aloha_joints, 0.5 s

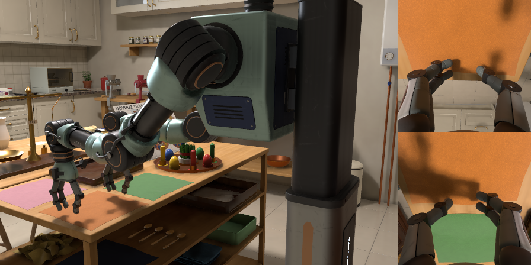R joints 43 -14 51 -8 -95 8, 621 -102 798, 0 4 -100, 100 1 0, 43, tips 0 -31 145, 12 29 146, -12 29 147. L joints 43 -13 52 -7 -95 8, 619 105 797, 0 -4 -100, -100 0 0, 44, tips 0 31 146, 12 -30 146, -12 -30 146. Torso joints 691. Base. Camera -322 814 1226, 54 -82 -18, -84 -55 0
[0.745, -0.231, 0.915, -0.131, -1.666, 0.145, 0.35, 0.000, 0.031, 0.146, 0.012, -0.030, 0.146, -0.012, -0.030, 0.146, 0.754, -0.237, 0.897, -0.136, -1.657, 0.144, 0.34, 0.000, -0.031, 0.145, 0.012, 0.029, 0.146, -0.012, 0.029, 0.147, 0.691, 0.000, 0.000, 0.000]

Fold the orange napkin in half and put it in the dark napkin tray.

[0.750, -0.225, 0.847, -0.125, -1.603, 0.158, 0.34, 0.000, 0.031, 0.146, 0.012, -0.029, 0.146, -0.012, -0.029, 0.146, 0.759, -0.231, 0.827, -0.130, -1.590, 0.151, 0.34, 0.000, -0.030, 0.145, 0.012, 0.028, 0.146, -0.012, 0.029, 0.147, 0.691, 0.000, 0.000, 0.000]
